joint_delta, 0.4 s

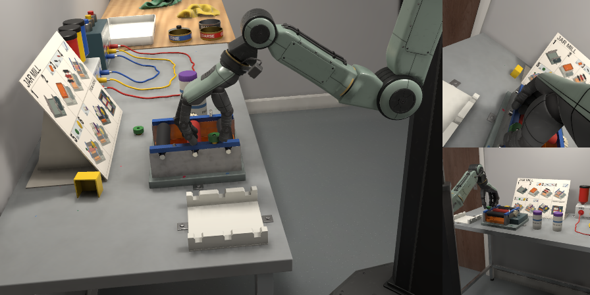R joints 41 7 118 -3 -89 4, 468 -332 119, 0 0 -100, 69 -72 -1, 47, tips 16 20 149, 27 86 150, 5 86 150, -16 86 145. Torso joints 667. Base. Camera 1210 492 646, -62 -65 -45, -70 71 -5

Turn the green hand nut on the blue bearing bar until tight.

R441466542465490549492t504508500i500499500m500500500r500499500 B500500501
